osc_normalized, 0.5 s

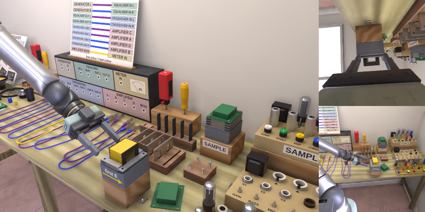R 442 -203 129, 0 -87 -49, 100 0 0, 68. Camera 22 -727 539, 72 56 -41, 61 -79 -3

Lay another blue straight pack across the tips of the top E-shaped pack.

[0.614, 0.307, 0.072, 0.015, 0.010, -0.002, 0.45]
